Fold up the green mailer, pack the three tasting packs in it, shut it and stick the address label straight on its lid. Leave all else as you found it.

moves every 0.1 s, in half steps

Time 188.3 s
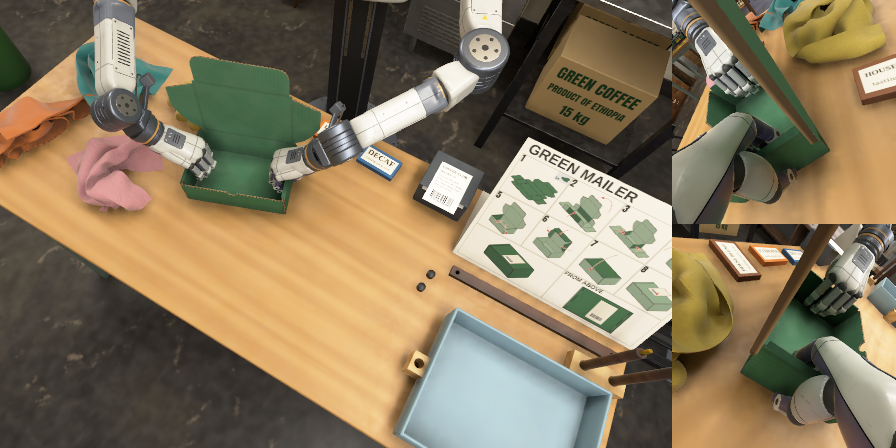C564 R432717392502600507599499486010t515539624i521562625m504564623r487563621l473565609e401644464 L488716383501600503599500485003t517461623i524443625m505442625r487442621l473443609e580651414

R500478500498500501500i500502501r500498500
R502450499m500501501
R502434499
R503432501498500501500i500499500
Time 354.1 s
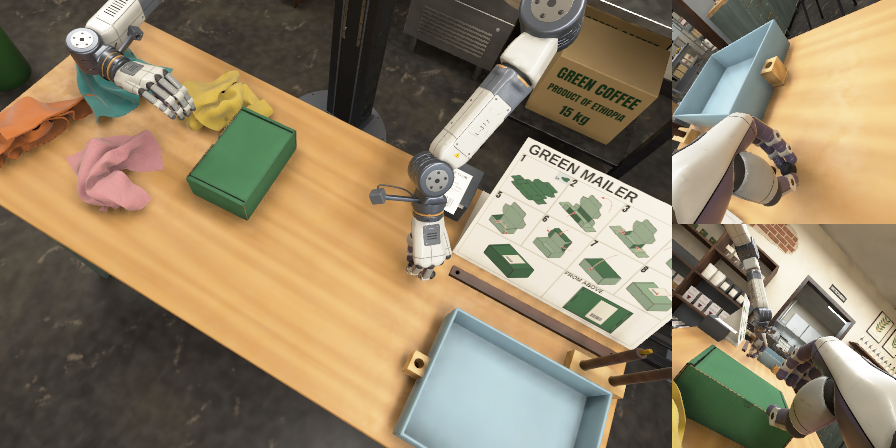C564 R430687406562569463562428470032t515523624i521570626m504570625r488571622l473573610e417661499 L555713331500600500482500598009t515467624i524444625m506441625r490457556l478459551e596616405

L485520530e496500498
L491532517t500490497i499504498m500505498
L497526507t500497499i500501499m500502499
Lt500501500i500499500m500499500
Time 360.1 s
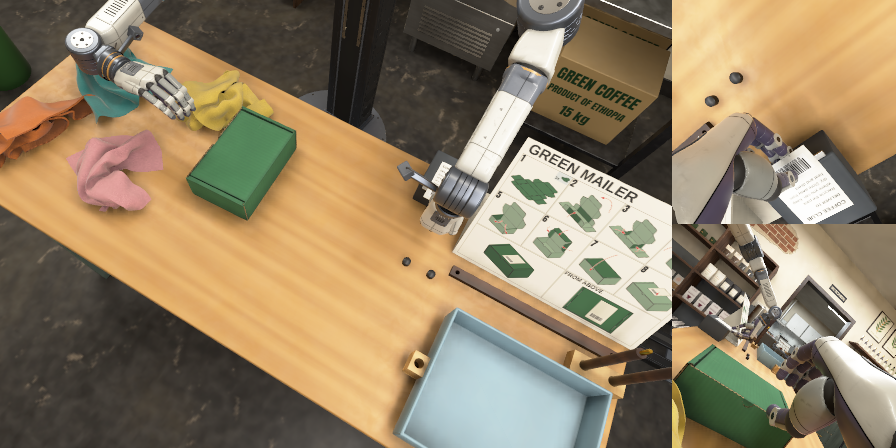C564 R430687406562569463562428470032t515523624i521570626m504570625r488571622l473573610e417661499 L571701364540558571528418550002t515463625i524447626m506447626r490460566l479461559e593612402

Lt500498499i499503499m500501499
Lt500493497i499504498m500501498r500500498l500500499
Li499502499r500500497l500500497
L502500499t500493498i499503499m500502499
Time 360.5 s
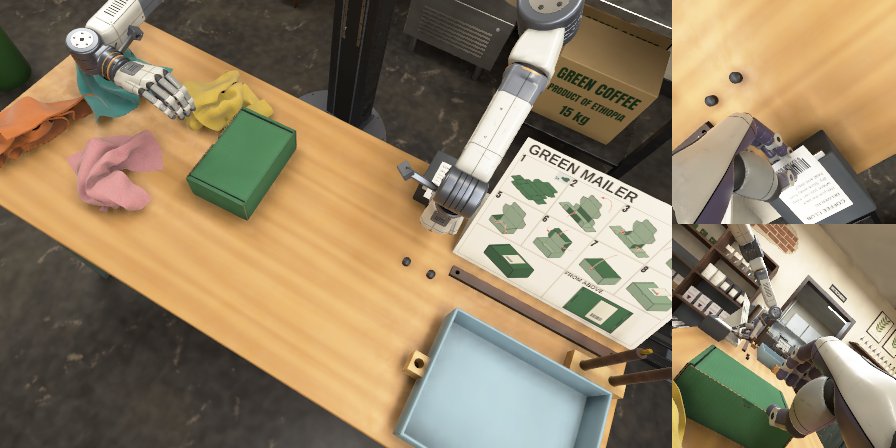C564 R430687406562569463562428470032t515523624i521570626m504570625r488571622l473573610e417661499 L571701364540558571528418550000t515462624i524449625m506448624r490460564l478461557e593612403

Lr500500497l501500498
L500498500r500500497l501499498
L500498500
hold
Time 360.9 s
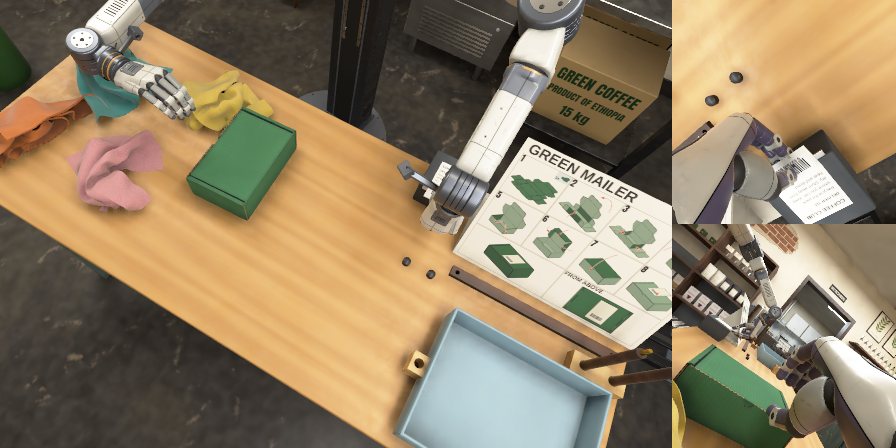C564 R430687406562569463562428470032t515523624i521570626m504570625r488571622l473573610e417661499 L571701364540558571528418550000t515462624i524449626m506448625r490460561l479460555e593612403

L500498500m500503499r500499499l500499498
hold
L502498499
L500496500
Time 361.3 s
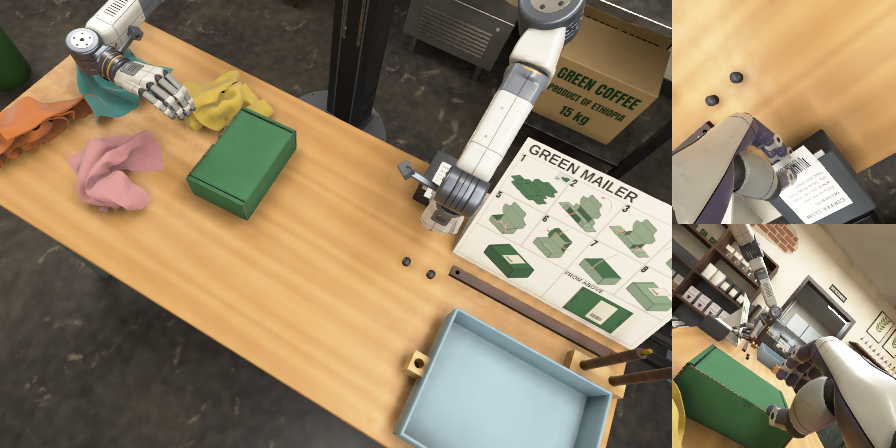C564 R430687406562569463562428470032t515523624i521570626m504570625r488571622l473573610e417661499 L571701364540558571528418550000t515462624i524448626m507448625r491459560l479459553e593612403

hold
hold
Lt500496499m499505497r499499499
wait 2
L502478503
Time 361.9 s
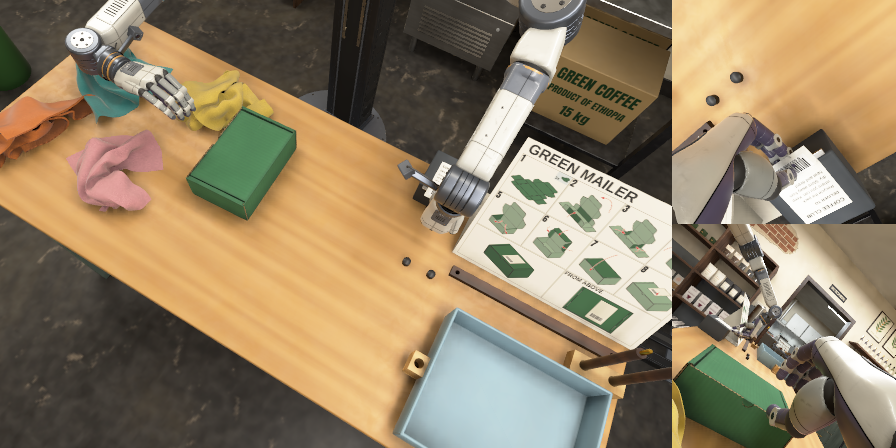C564 R430687406562569463562428470032t515523624i521570626m504570625r488571622l473573610e417661499 L571701364540558571528418550000t515461624i524448626m506447626r490458559l479459553e594612403

L504460507
L506450510t500496499i499505499m500507497
L504448511m499514494
L507452515t501496498m500505498
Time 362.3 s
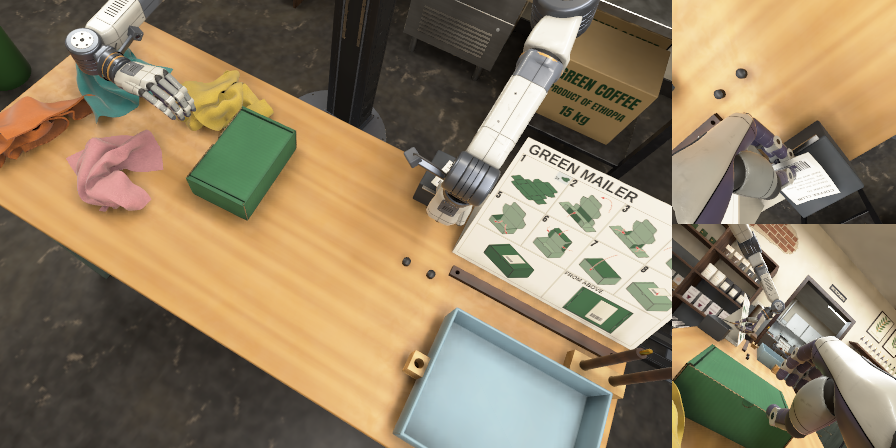C564 R430687406562569463562428469032t515523624i521570626m504570625r488571622l473573610e417661499 L572693365540558571528418551000t515460624i524449626m507446626r490458559l479459553e599609406

L507458515502500499500t501495498i499505498m500499500
L508460514
L508460514m500501500
L510458517
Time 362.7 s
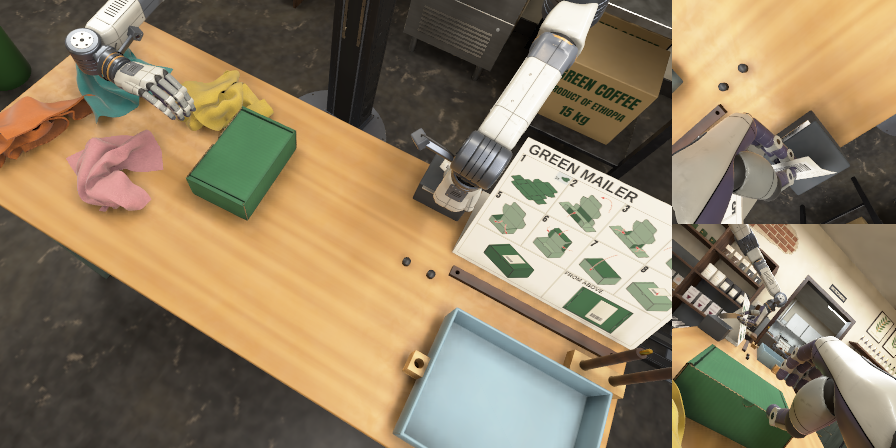C564 R430687406562569463562428469032t515523624i521570626m504570625r488571622l473573610e417661499 L574683368540558571528418550000t515460624i524451625m507445626r490458559l479459553e605607410

L509456518
L509456515
L508460514
L505476509
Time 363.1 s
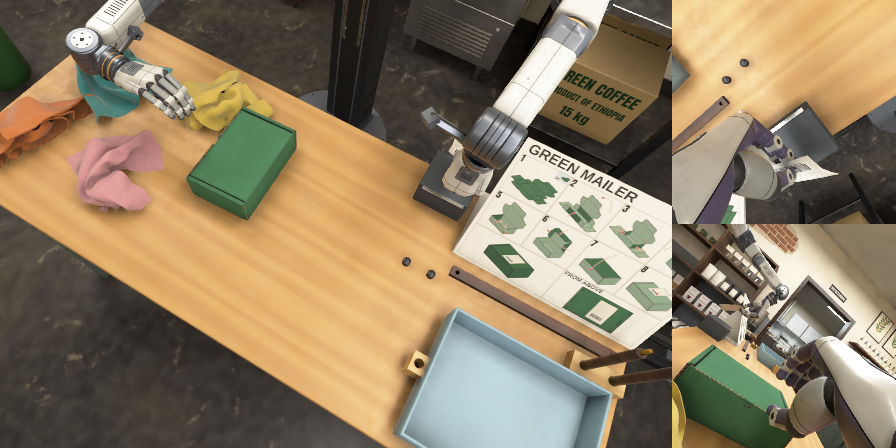C564 R430687406562569463562428470032t515523624i521570626m504570625r488571622l473573610e417661499 L576675371540558571528418551000t515460624i524451625m507445627r490458559l479459553e610606414

hold
hold
hold
hold
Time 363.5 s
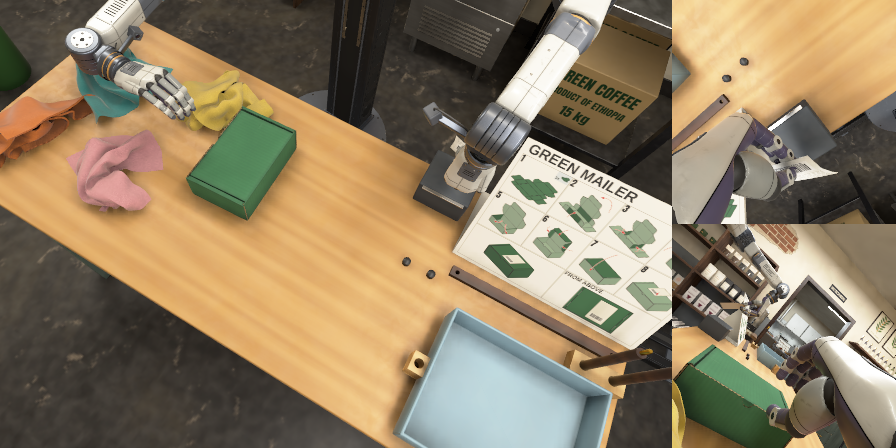C564 R430687406562569463562428470032t515523624i521570626m504570625r488571622l473573610e417661499 L576673372540557571528418550000t515460624i524451625m507445627r490458559l479459553e610606414

R514496508510500513500t500505500i500494500m500495500r500494500l500496500 L453498500500514500500t501492497i498505498
R531494516520498525500 L405494501500530500500t502485494i498507497m499504498e444480457
R537494519523500530500i500494500m500495500r500494500l500496500 L382494501501538497500t503478491i497511495m499508497r500500499
R536494518521502531500t500504500i500494500m500495500r500494500l500495500 L382494501501538497500r500499498l500500499
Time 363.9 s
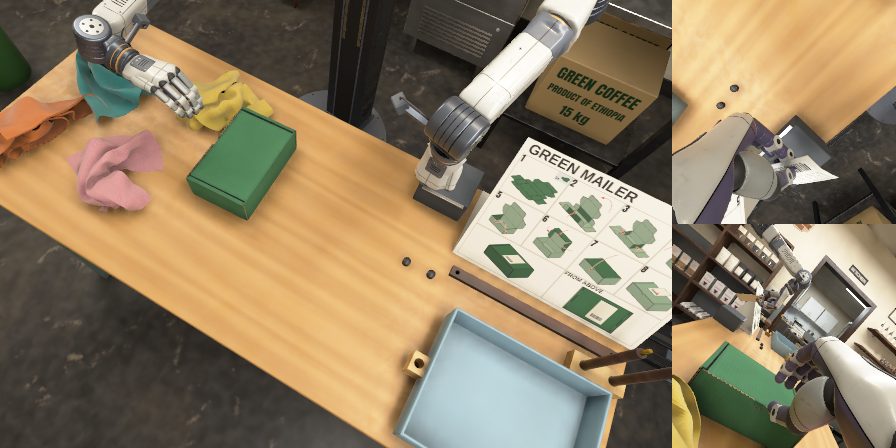C564 R434686409551581472572442462022t515528624i521564626m504565625r488565622l473569610e416664504 L561672372552557564536418544000t515459623i524451625m506445627r490458559l479459553e601603407

R541494517518502534500t500504500i500494500m500495500r500494500l500495500 L384498505500536500500i496511495l500500498
R547496516516504535500i500494500m500495500r500494500l500495500 L388498507500536500500m499508496r500499498
R549496515513506537500t500504500i500494500m500495500r500494500l500494500 L387498510500538500500i495511495
R548496513506508536500t500504500i500494500m500495500r500494500l499494500 L385498511500538500500e406488468
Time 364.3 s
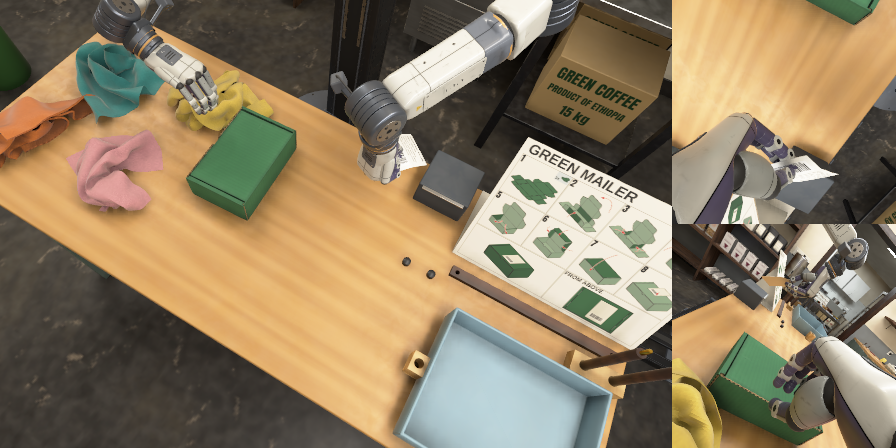C564 R443686412528594482582467454011t515532624i521557626m504559625r488557622l473563610e413664508 L538671373568556547546417533000t514458623i524451625m506445627r490457557l478459551e583601398

R549498512501510537500t500504500i500493500m500495500r500494499l500494499 L386500513500536500500
R553502510498512536500t500504500m500495500l500494499 L387502514500536500500
R555502506491512536500t500504500m500495500l500494500 L389504518500538500500
R556504504485514533500t500505500r500499500 L392506519500538500500t504480491i496512494m500507497l500499500e399502491
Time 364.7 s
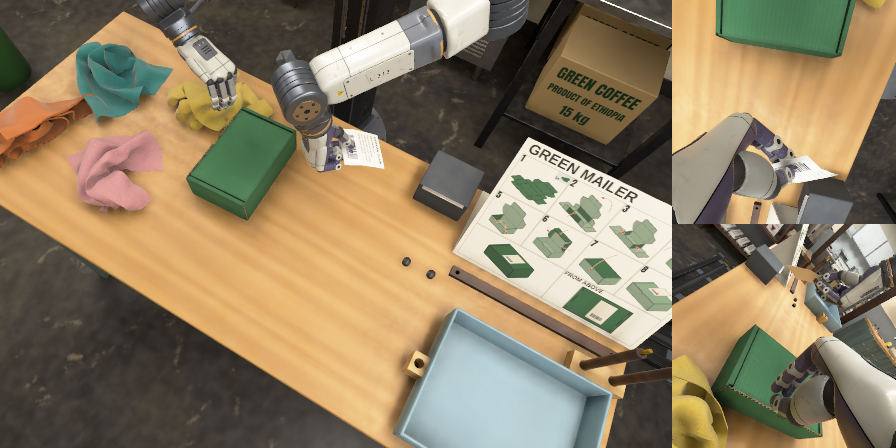C564 R452686414500598479584489447000t515537624i521551626m504553626r487552621l473555609e412665510 L514672376578556527552417519000t514458623i524451625m506445627r490457556l478459551e562601394

R555506502481514530500t500505500 L391506521500538500500e396502498
R553508498476514526500t500505500 L392506523500538500500e395500505
R552510494471514522500t500505498i500497498m500498499 L396508525500538500500
R551510492469516519500t501510496i499494497m500497498 L400510528500538500500
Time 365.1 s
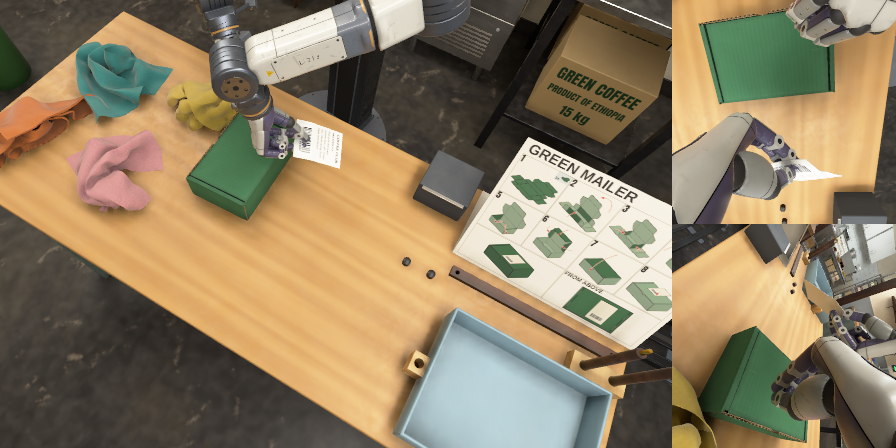C564 R463688413478591465579496439000t515541625i521551626m504550625r487551621l472553609e417670511 L492673380583555505555417504000t515458623i526452624m507445627r490457556l478458551e540601395

R550510491468516517500t500503499i499497499m500499500 L402514531500540500500
R548512487466514513500t500503499 L406514534500538500500t504480491i493512494r500500499
R546512484462512511500i500496499 L410514536500538500500e415510530
R542514481463512508500t501503499 L415516537500538500500e422508533
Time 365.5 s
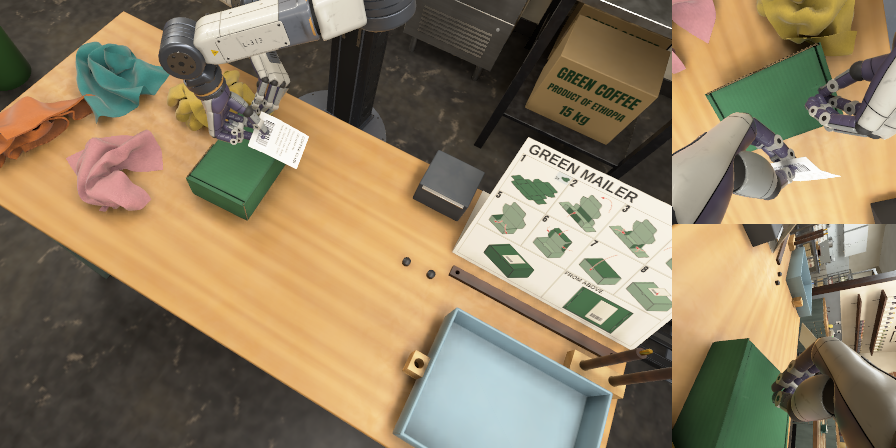C564 R473690409465578447573488433000t514541624i521551626m504550625r487551621l472553609e428678515 L472676386582555482554416488000t514458623i524451625m507445627r490457556l478458551e521604400

R544514480462512507500m500499499 L417520541500540500500e424512537
R540514481465512505500 L428520539500536500500
R527510486476508503500 L454512525500524500500
R510504494 L485504509
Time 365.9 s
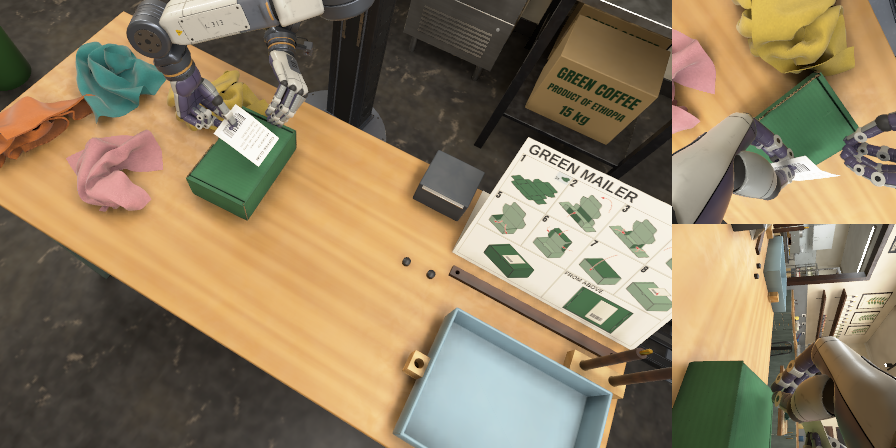C564 R480692405458563434569475432000t515541624i521551626m504549625r487551621l472553609e441685521 L457679393575554462549416475000t514458623i523451625m507445627r490457556l478458551e508607407

hold
Lt506480491m499507497
hold
hold
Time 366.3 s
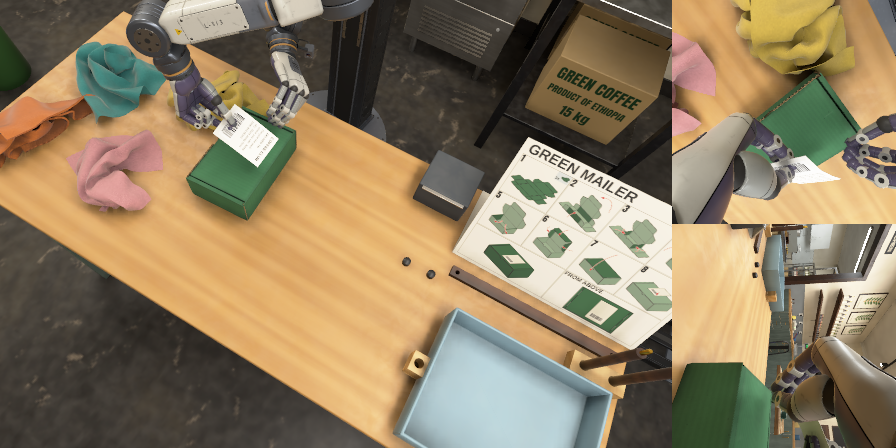C564 R480692405458562434569474432000t515541624i521551626m504549625r487551621l472553609e442686521 L457680393575555462549416475000t514458623i523451625m507445627r490457556l478458551e508607407

R498500501
R498500501
hold
hold
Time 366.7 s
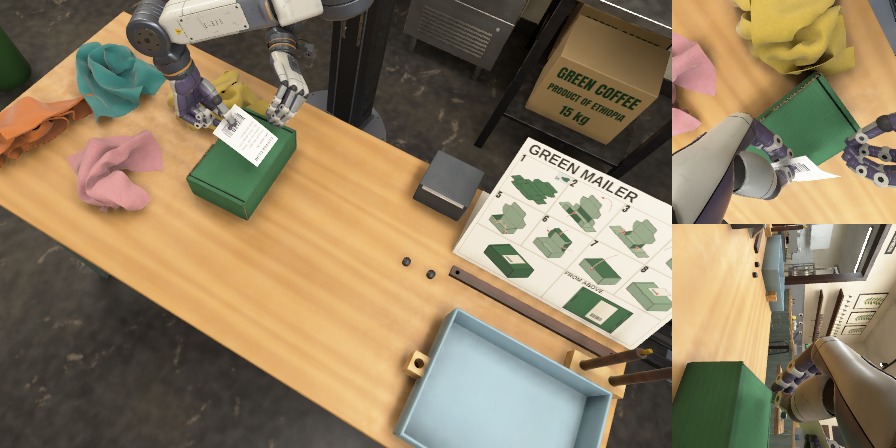C564 R480691405458562434569474432000t515541624i521551626m504549625r487551621l472553609e442686521 L457680393575555462549416475000t514458623i523451625m507445627r490457556l478458551e508607407

L498512501489494504500
L496522500478488511500
L497528502473486514500
L497528502473488514500
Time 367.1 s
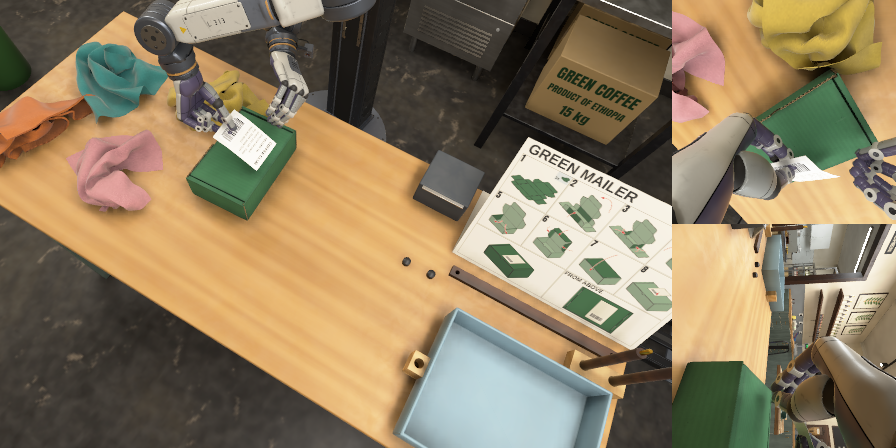C564 R480691405458562434569474432000t515541624i521551626m504549625r487551621l472553609e442686521 L456684393574554460556418492000t514458623i523451625m507445627r490457556l478458551e509607407

L497530502477490512500t507480491
R498500497i500498499 L494530501484492508500
R491504482 L492532502490496503500
R484506465 L490534506e486514511
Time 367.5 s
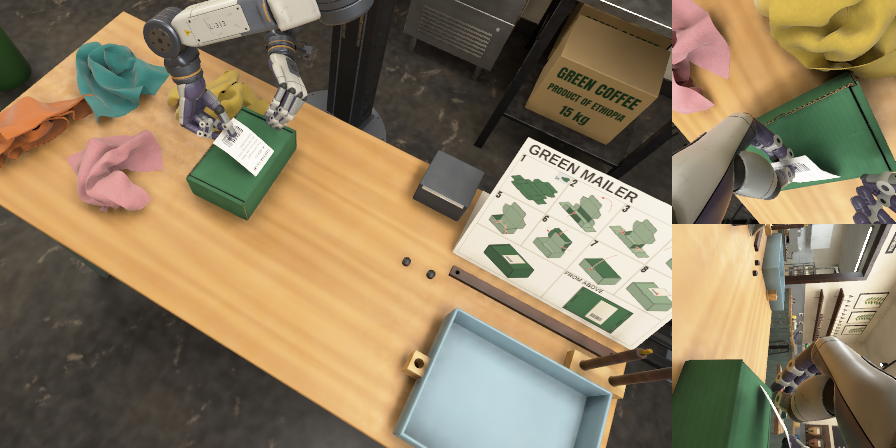C564 R479692403458562434569474432000t515541624i522551626m504549625r487551621l472553609e441685520 L455691393573554458560420503000t514458623i523451625m507445627r490457556l478458551e507610408

R480506456 L488534507
R480506456i499497499 L487530506
R480506456 L492520502
R483506456
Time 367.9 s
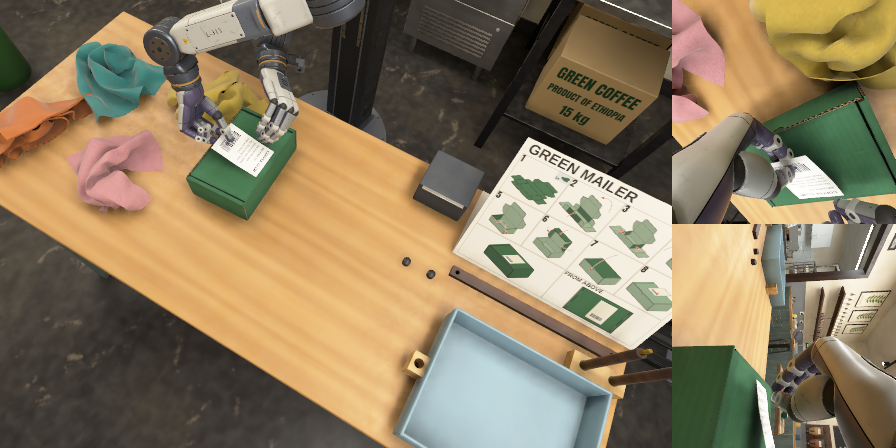C564 R475693393458562434569474432000t515541624i521551626m504549625r487551621l472553609e440682513 L453696394573553458560420503000t514458623i523451625m507445627r490457556l478458551e504613410

R482506455
R482508459
R489504474
hold
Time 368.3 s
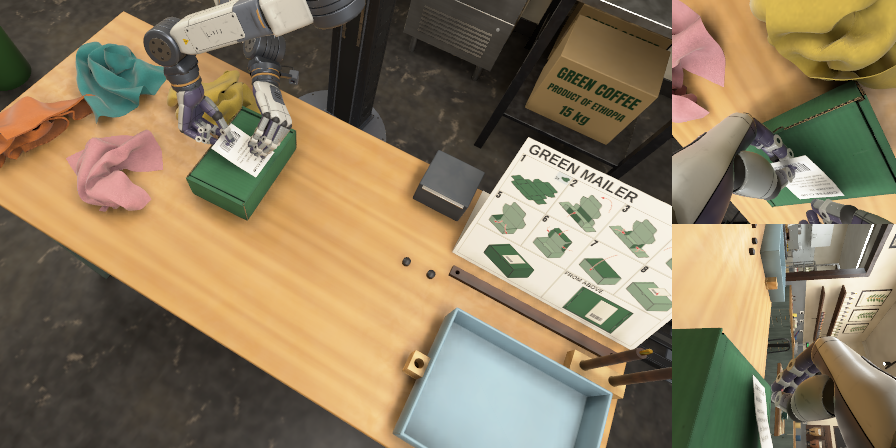C564 R472695386458562434569474432000t515541624i521551626m504549625r487551621l472553609e440679508 L453696394573554458560420503000t514458623i523451625m507445627r490457556l478458551e504613410

R498500501
Lt507479490i496514493m499506497
R500502500
R502514499
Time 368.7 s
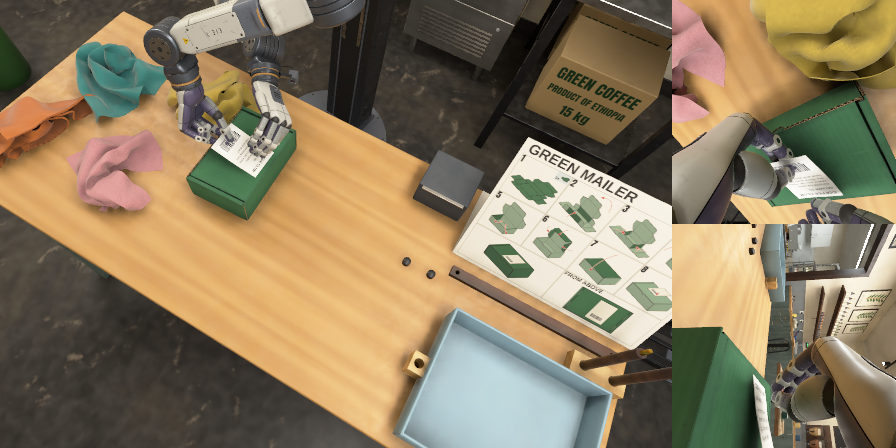C564 R472695386458562434569474432000t515541624i521551626m504549625r487551621l472553609e440679508 L453696394573554457560420503000t514458623i523451625m507444627r490457556l478458551e504613410

R501524497
R500528500
R500524500
R500516500
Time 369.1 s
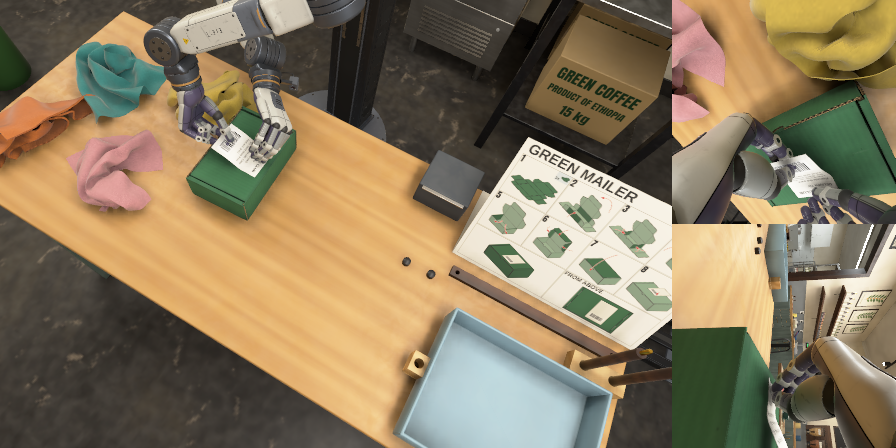C564 R472699386458562433569474432000t515541624i521551625m504549625r487551621l472553609e441681509 L453695394573554457560420503000t514457623i523450625m507444627r490457556l478458551e504613410

Rt501510497i500494498m500498500 Lt506485494i498512495m499505498
Rt502517493i499490496m501496498 Lt502495498i499504498m500502499
Rt503520491i499488495m501495497 Lt500501500i500499500m500499500
Lt499503500i498496501m500497500
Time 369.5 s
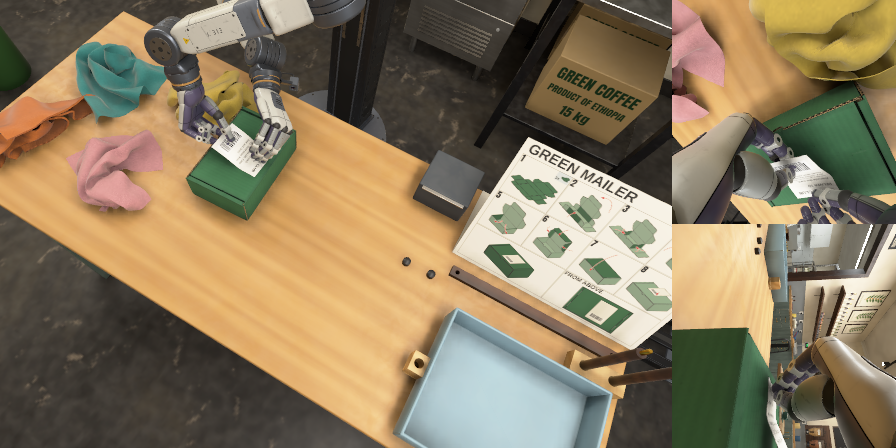C564 R472699386458561433569474432000t514544623i520551625m504549624r487551621l472553609e441681509 L453696394573554457560420503000t514459623i524449625m507443628r490457556l478458551e504613410

Rm500496498 Lt500505500i499494500m500495499
Lt500516501i500484500m500486499r500500503l501502503
Lt501512501i500483500m499489498r500501504l500501503
Li500483499m499495499r500502507l500501504
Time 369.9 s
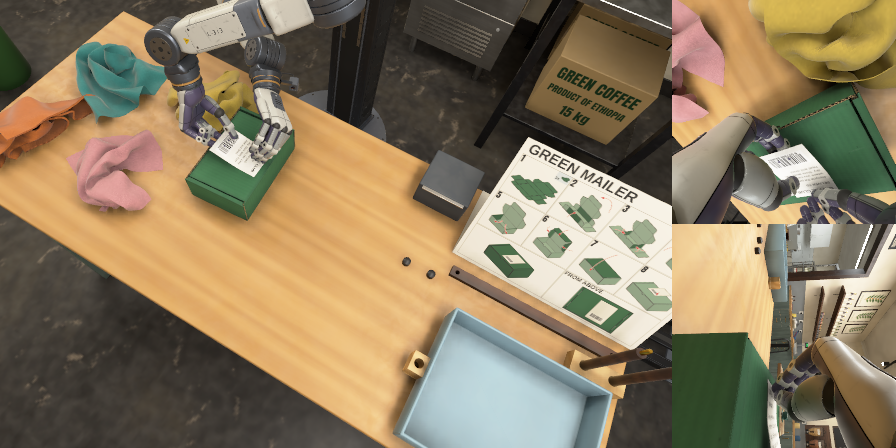C564 R472699386458561433569474432000t514544623i520551626m504549625r487551621l472553609e441681509 L453696394573553457560420503025t515472624i523434625m506431626r490458559l478459554e504613410

Rt503514494i500490496m501497498 Li500488498m500501499r500501504l500501502
Rt502505498i501495498m500499499 Li501500500m500502499r500499503l501502504
Rt501499499i501498499m500501500 Li501504501m500502499r500500502l501501504
Ri500499499 Li501506501r500500502l501501503
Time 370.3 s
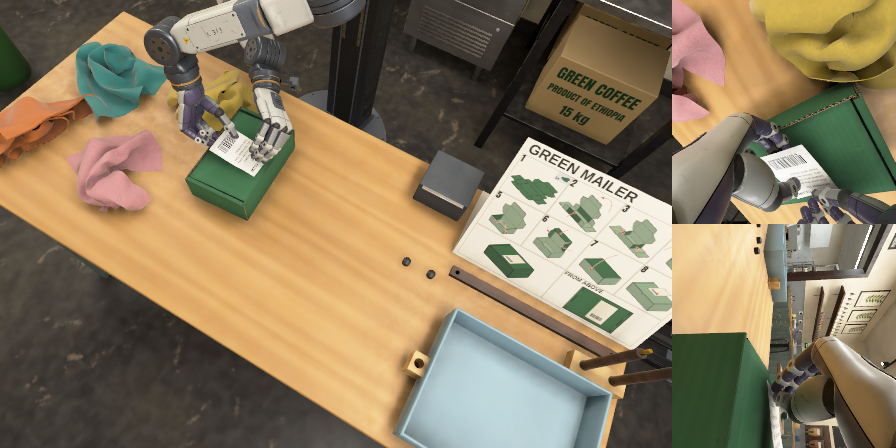C564 R472699386458561433569473432000t514542623i521551625m504550625r487551621l472553609e441681509 L453695394573554457560420503026t515473624i524431625m506433625r490459564l479461558e504613410

Ri500496499m500499500r500496500l500498500 Ll500500502
Rt501506499r500499500l500500499 Li500501500r500501501l500500501
Rt501507498i500495498r500501500l500501500 Lr500501501
Rt501509498i499495498m500498500r500502500 Lr500501501
